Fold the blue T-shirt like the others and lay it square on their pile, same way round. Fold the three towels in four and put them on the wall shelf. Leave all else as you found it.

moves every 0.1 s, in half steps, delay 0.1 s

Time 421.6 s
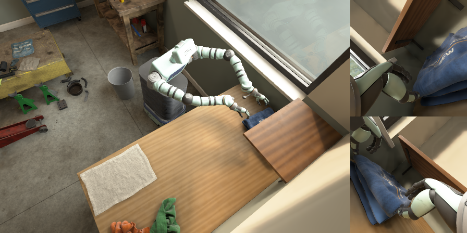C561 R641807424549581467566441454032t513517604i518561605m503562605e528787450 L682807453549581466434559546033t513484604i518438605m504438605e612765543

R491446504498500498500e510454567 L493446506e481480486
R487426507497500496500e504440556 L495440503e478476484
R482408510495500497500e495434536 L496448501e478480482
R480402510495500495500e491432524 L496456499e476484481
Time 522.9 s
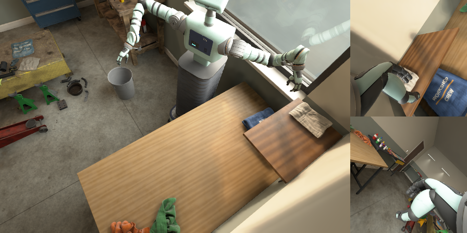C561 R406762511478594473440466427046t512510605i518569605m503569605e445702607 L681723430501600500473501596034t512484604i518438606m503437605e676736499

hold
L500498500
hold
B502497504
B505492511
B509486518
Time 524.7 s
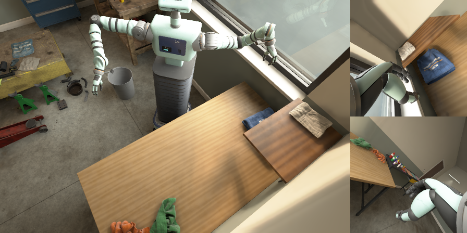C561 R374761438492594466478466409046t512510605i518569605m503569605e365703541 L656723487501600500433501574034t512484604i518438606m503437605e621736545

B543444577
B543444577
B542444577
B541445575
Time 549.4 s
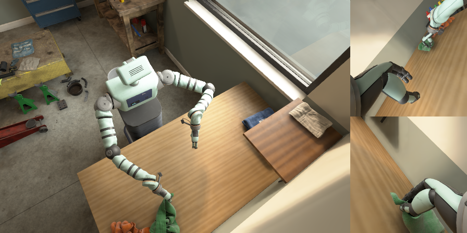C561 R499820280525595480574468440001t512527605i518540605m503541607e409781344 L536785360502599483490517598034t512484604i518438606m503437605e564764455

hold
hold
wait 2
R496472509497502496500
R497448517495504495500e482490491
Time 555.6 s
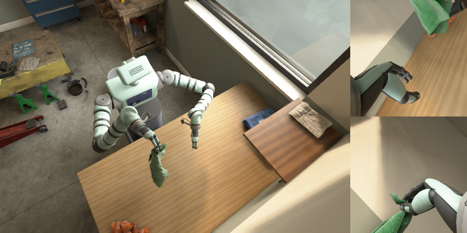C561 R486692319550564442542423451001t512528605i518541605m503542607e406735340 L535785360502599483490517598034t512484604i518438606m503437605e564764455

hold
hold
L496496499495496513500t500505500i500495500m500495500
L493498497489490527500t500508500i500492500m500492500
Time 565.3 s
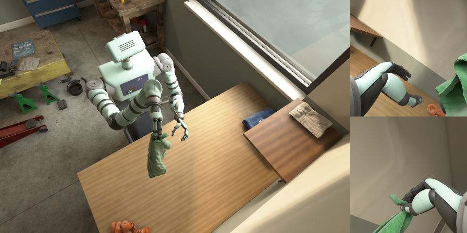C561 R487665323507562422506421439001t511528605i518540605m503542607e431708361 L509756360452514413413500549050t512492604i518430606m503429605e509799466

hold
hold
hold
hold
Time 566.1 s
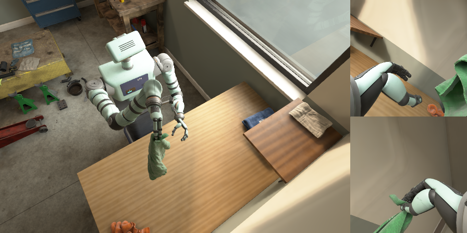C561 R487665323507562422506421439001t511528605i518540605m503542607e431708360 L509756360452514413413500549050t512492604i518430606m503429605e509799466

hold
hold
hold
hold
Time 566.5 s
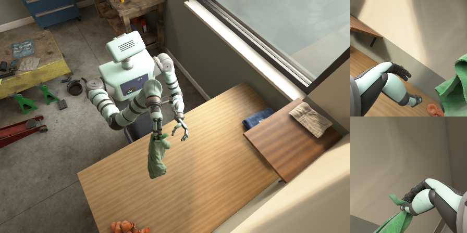C561 R487665323507562422506421439001t511528605i518540605m503542607e431708360 L509756360452514413413500549050t512492604i518430606m503429605e509799466

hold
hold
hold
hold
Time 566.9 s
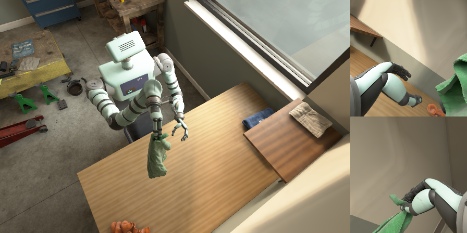C561 R487665323507562422506421439001t511528605i518540605m503542607e431708361 L509756360452514413413500549050t512492604i518430606m503429605e509799466

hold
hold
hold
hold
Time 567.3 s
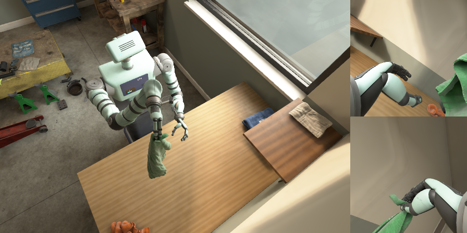C561 R487665323507562422506421439001t511528605i518540605m503542607e431708361 L509756360452514413413500549050t512492604i518430606m503429605e509799466

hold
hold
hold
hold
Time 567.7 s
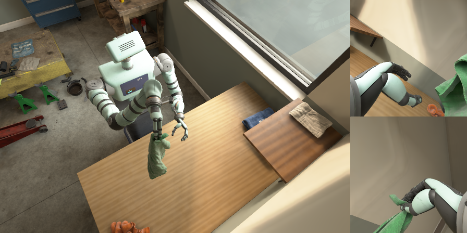C561 R487665323507562422506421439001t511528605i518540605m503542607e431708361 L509756360452514413413500549050t512492604i518430606m503429605e509799466

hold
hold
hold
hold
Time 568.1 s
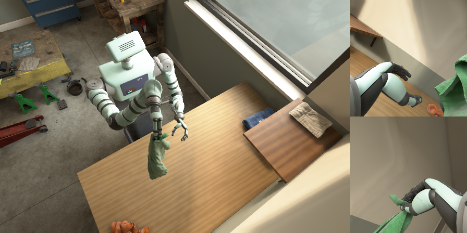C561 R487665323507562422506421439001t511528605i518540605m503542607e431708361 L509756360452514413413500549050t512492604i518430606m503429605e509799466

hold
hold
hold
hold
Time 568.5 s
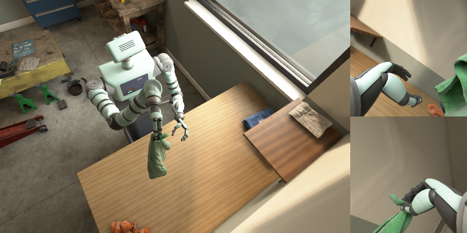C561 R487665323507562422506421439001t511528605i518540605m503542607e431708361 L509756360452514413413500549050t512492604i518430606m503429605e509799466

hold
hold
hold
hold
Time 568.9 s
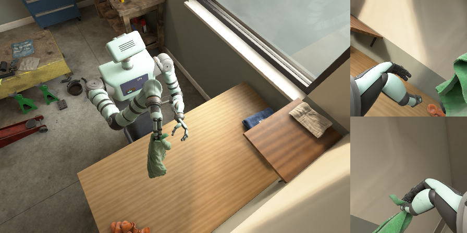C561 R487665323507562422506421439001t511528605i518540605m503542607e431708361 L509756360452514413413500549050t512492604i518430606m503429605e509799466

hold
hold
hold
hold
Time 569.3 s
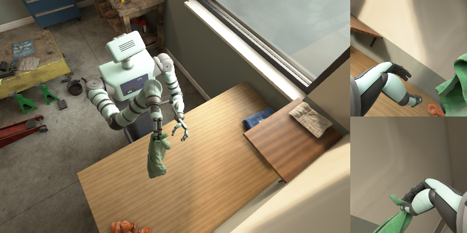C561 R487665323507562422506421439001t511528605i518540605m503542607e431708361 L509756360452514413413500549050t512492604i518430606m503429605e509799466

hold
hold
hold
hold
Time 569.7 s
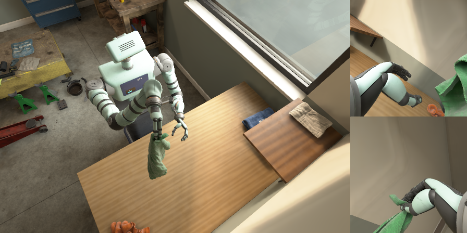C561 R487665323507562422506421439001t511528605i518540605m503542607e431708361 L509756360452514413413500549050t512492604i518430606m503429605e509799466

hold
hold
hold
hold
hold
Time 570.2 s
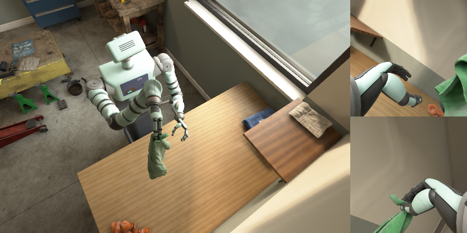C561 R487665323507562422506421439001t511528605i518540605m503542607e431708361 L509756360452514413413500549050t512492604i518430606m503429605e509799466

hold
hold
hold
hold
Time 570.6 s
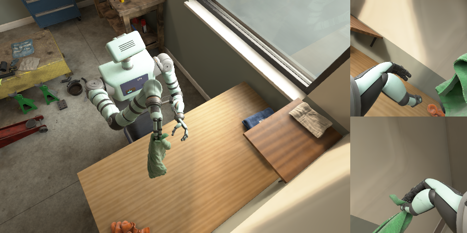C561 R487665323507562422506421439001t511528605i518540605m503542607e431708361 L509756360452514413413500549050t512492604i518430606m503429605e509799466

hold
L485492489498494502500t500497500i500502500m500502500e493498485
L472488473496488503500t500495500m500501500e483498469
L467488468494486501500t501487499i500508499m500504499e476496462
L469486468494486501500t500497500i500502500m500501500e476496462
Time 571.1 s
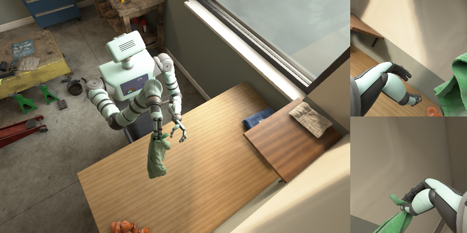C561 R488665323507562422506421439001t511528605i518540605m503542607e431708360 L506755356457512411410500543045t512489604i518431606m503430605e508799462

L469486468494486501500t500502500m500501500e478492462
L469484470494484501500e480490461
L470486472496484503500e482488461
L469486470496486503500i500499500e480488461
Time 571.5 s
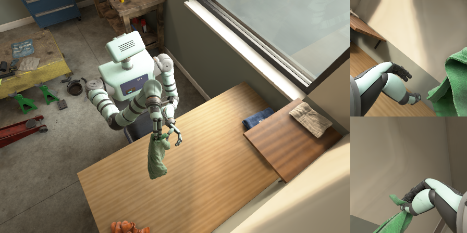C561 R487665323507562422506421439001t511528605i518540605m503542607e431708361 L500752349468507406405500533043t513488604i518433606m503432605e502798454

L469486468494486501500e471488461
L472486471494486501500e474486464
L482490483
hold
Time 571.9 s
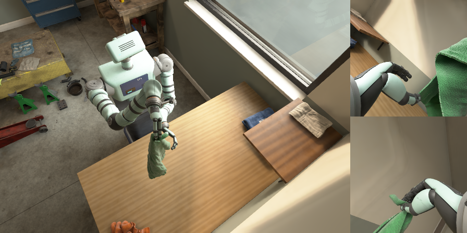C561 R487665323507562422506421439001t511528605i518540605m503542607e431708361 L494750342477504403403500523044t512488604i518433605m503432605e497795446

hold
hold
hold
L498498502
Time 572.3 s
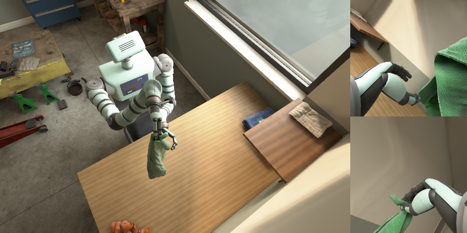C561 R487665323507562422506421439001t511528605i518540605m503542607e431708360 L494750342477504403403500523044t512488604i518433605m503432605e496794445

hold
hold
hold
hold
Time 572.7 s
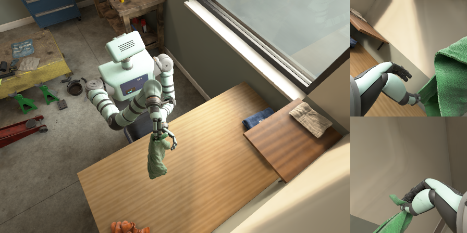C561 R487665323507562422506421439001t511528605i518540605m503542607e431708360 L494750342477504403403500523044t512488604i518433605m503432605e496794446

hold
hold
L496498489e514492487
L493498477e524484477
L492500473e516482476
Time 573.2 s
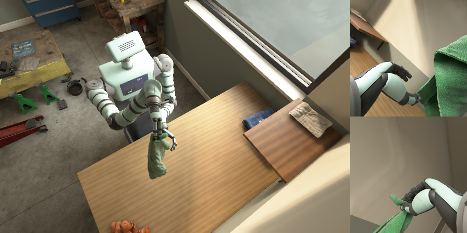C561 R487665323507562422506421439001t511528605i518540605m503542607e431708361 L493750340477504403403500523044t512488604i518433605m503432605e497794445

L492500473e504484479
L492500473e499486478
L492498473e509482476
L492498473e519478474
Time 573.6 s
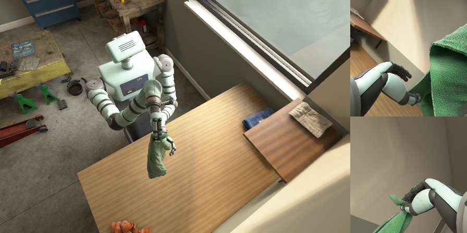C561 R487665323507562422506421439001t511528605i518540605m503542607e431708361 L492751333477504403403500523044t512488604i518433605m503432605e499791440

L492498473e514478477
L492500473e501482477
L493500475
L495498487
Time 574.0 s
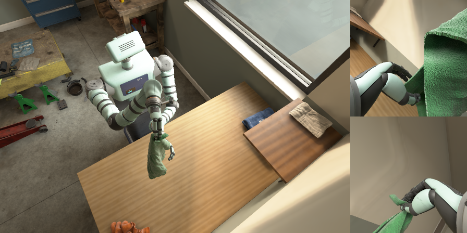C561 R487665323507562422506421439001t511528605i518540605m503542607e431708361 L490751327477504403403500523044t513489604i518433605m503432605e501786435

hold
hold
hold
hold
hold
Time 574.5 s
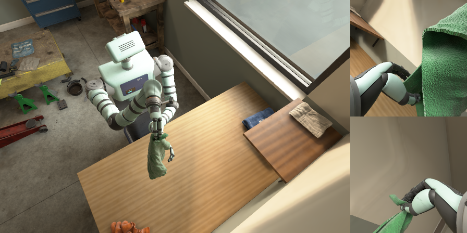C561 R487665323507562422506421439001t511528605i518540605m503542607e431708361 L490751325477504403403500523044t513489604i518433605m503432605e500785433

hold
hold
Lt500498501i500502500m500501501
Lt500495501i500505500m500505501
Li500505500m500505500
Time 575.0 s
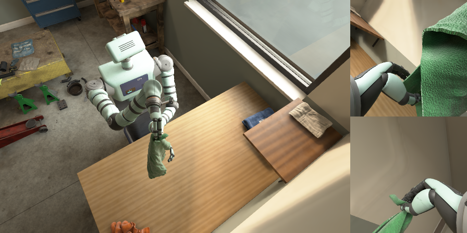C561 R487665323507562422506421439001t511528605i518540605m503542607e431708361 L490751325477504403403500523043t512488604i518433606m503432605e500785433

Lt500495500i500506500m500506500
Lt500495500i500506500m500506500
Lt500495500i500506500m500505500
Lt500495500i500506500m500506500
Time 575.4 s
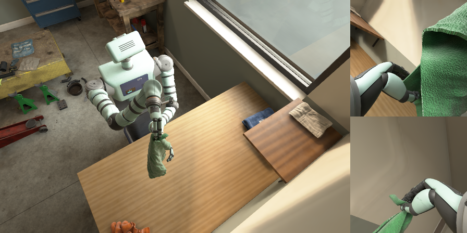C561 R487665323507562422506421439001t511528605i518540605m503542607e431708361 L490751325477504403403500523031t513483605i518440606m503439606e500785433

Lt500495500i500506500m500506500
Lt500495500i500506500m500506500
Lt500495500i500506500m500506500
Lt500494500i500506500m500506500
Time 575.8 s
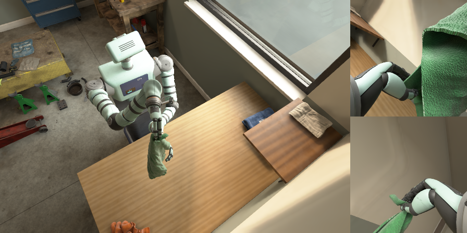C561 R487665323507562422506421439001t511528605i518540605m503542607e431708361 L490751325477504403403500523018t513477605i518447606m503446606e500785433

Lt500494500i500506500m500506500
Lt500494500i500507500m500506500
Lt500494499i500507499m500506499
Lt500494499i500507498m500506499
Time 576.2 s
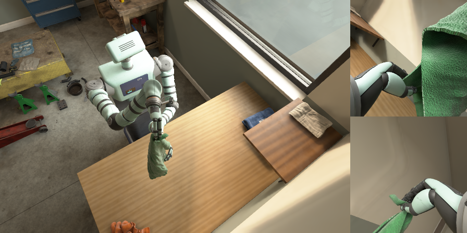C561 R487665323507562422506421439001t511528605i518540605m503542607e431708361 L490751325477504403403500523006t513471605i518453606m503452606e500785433

Lt500493499i500507498m500506499
Lt500498499m500506499
Lt500496499i499503499m500503499
Lt500486496i498509497m501505498
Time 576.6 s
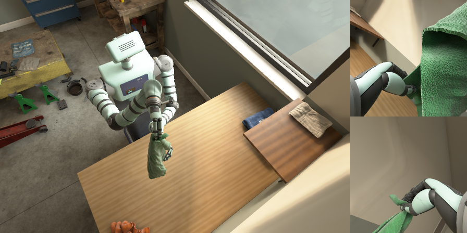C561 R487665323507562422506421439001t511528605i518540605m503542607e431708361 L490751325477504403403500523001t513470606i519456606m503457606e500785433

Lt502478492i498512495m501506496
Lt502474489i498515493m501508495
hold
hold
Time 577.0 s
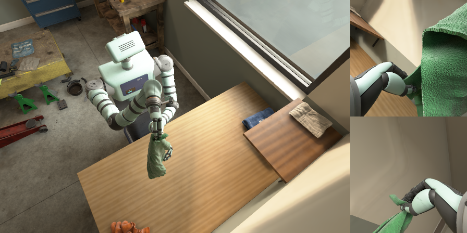C561 R487665323507562422506421439001t511528605i518540605m503542607e431708361 L490751325477504403403500523000t513469605i518457606m504457606e500785433

Lt502476490
hold
hold
hold
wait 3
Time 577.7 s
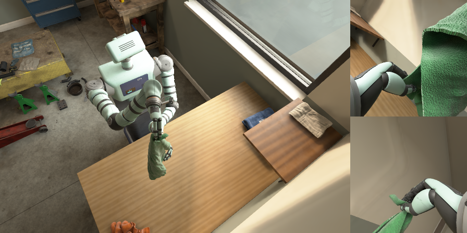C561 R487665323507562422506421439001t511528605i518540605m503542607e431708361 L490751325477504403403500523000t513469605i519457606m504457606e500785433

hold
hold
hold
hold
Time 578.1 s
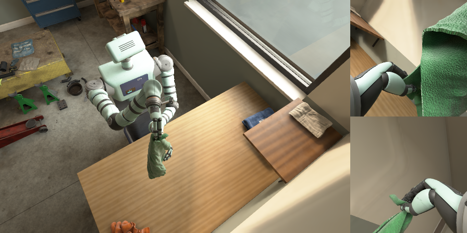C561 R487665323507562422506421439001t511528605i518540605m503542607e431708361 L490751325477504403403500523000t513469605i519457606m504457606e500785433

R494498501500498498500 L501494504500500498500
R481504496504498491500e483510485 L514478518506498491500
R467512488507498486500e479520480 L525462532513496483500
R462516483507498484500 L530456537514498479500
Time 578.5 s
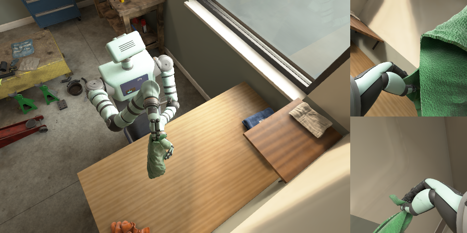C561 R485666322511563423503422437001t511528605i518540605m503542607e430709359 L492749328478508403403504522000t513469605i519457606m504457606e501785433

R459516482509498484500 L532454536514498477500
R459516482509498484500 L534454536514496479500e540480498
R462518483509498482500 L532454536514496479500e558468494
R462518485509498482500 L530452535514498479500e568460494
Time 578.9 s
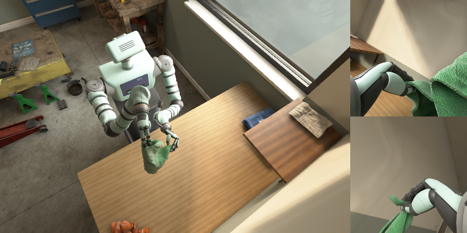C561 R476670317521565427495426432001t511528605i518540605m503542607e425717355 L500739335483522404404518521000t513469605i519457606m504457606e509783434

R465520487509498484500 L529452533514498479500e556460493
R474528493509496484500 L527444523514498479500e536462484
R484536499509496482500 L524438516514498479500e522460477
R486540503510498480500 L521436512512496481500e515458474
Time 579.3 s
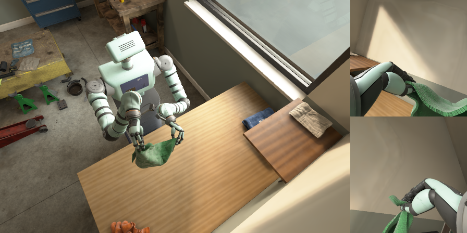C561 R471677315532566433488432427001t510528605i518540605m503542607e421725352 L507729341489534407408531522000t513469605i519457606m504457606e520775431

R486540503510498480500 L520436510512496481500e505462473
R488540502510498481500 L520438510512496479500
R488538502510496481500 L519438512512498479500
R489538504510496480500 L521436512514498481500
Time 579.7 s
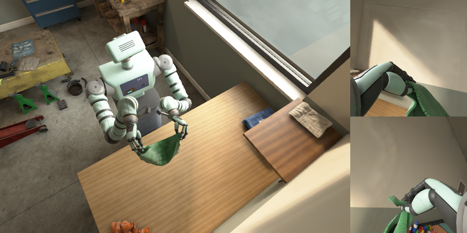C561 R468685315542566437480439423000t510528605i518540605m503542607e421736353 L511718343497543410412541523000t513469605i519457606m504458606e522766425

R487540505510498481500 L521438512514496481500
R486540503510498481500 L521438512512496479500e519446484
R488540502508496480500e480546504 L521436512512498479500e522442487
R493538506510496480500e483544508 L519438510514498479500e516442487
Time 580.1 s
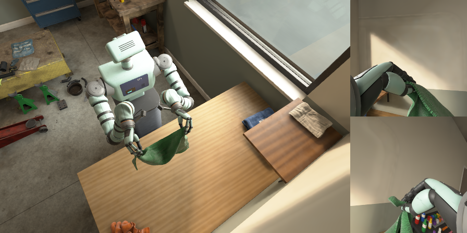C561 R466696315555562444473450418000t510528605i518540605m503542607e419747355 L517703345507553416420553527000t513469605i519457606m504458606e524755421

R500538510512496479500e493544514 L516438507514496479500e514442487
R515538521513496475500e503544522 L511438504514496477500
R526538529513496473500e508542527 L507440503515496474500
R532536534513496473500e498536519 L506442501515498474500
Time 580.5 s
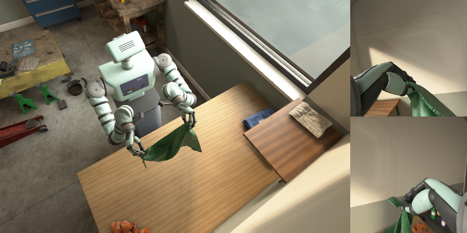C561 R468705319568555451468463413000t510528605i518540604m503542607e418757358 L521690346519560422429563532000t513469605i519457606m504458605e527742417

R534536534515494472500e490532512 L506442501516498476500
R533536532515494472500e484530510 L504440499516496476500
R531538532515494472500e484530511 L504440497517496474500
R531538532515494472500e486532513 L504442499517498474500
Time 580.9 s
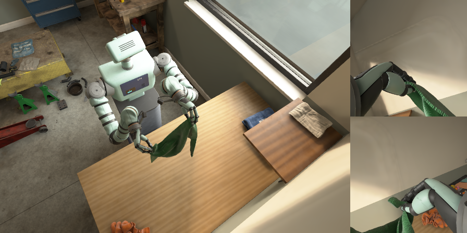C561 R476713326580544459465479409000t510528604i518540604m503542607e417765362 L523678345533564431441571538000t513469605i519457606m504458605e527728416

R531536532515494472500e482528510 L504442501515498474500
R531536532513494473500e482528514 L506440501515498474500
R531534530513496475500i498483491e490532520 L504446499516498476500
R519520521509498484500 L500466502509498486500
